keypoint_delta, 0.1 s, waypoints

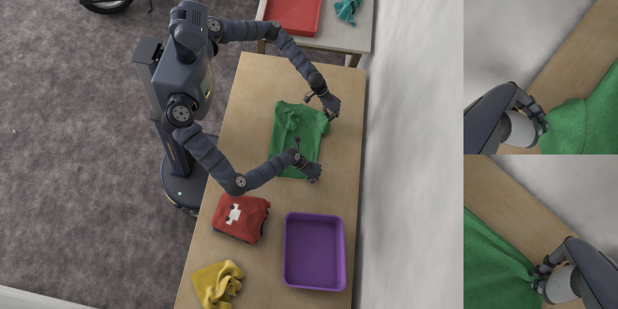R 334 1586 691, 5 100 -1, 98 -5 -17, 0, tips 15 37 124, 21 49 125, 7 50 126, -13 47 121, -28 49 109. L 439 1538 978, 7 100 -6, -80 9 59, 0, tips 15 -45 122, 17 -59 126, 4 -55 125, -13 -50 122, -27 -52 109. Base. Camera 2382, -2 89 45, 100 2 0

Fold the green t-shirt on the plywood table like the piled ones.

R490490501512501498512499498t505535482i498480490m498490494r500501501l500500500 L492490501504500498504500498t504474486i502522491m500508496r500499500l500499500 B500500500
